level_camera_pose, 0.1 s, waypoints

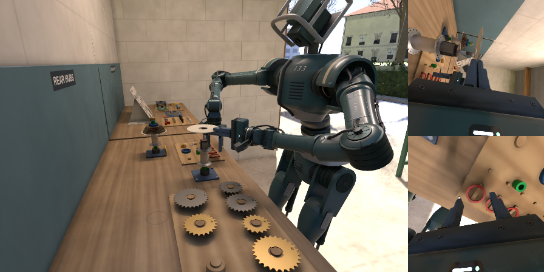R 42 405 1087, -1 100 0, -86 0 52, 55. L 44 254 873, -83 0 56, 0 -100 1, 1. Base. Camera 453, -1 30 95, 100 2 0
R511601522499600500414500552055 L511563468417500556500400501001 B500500500

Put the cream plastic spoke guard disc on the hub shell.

R511601522499600500414500551055 L512573468417501556499400501000
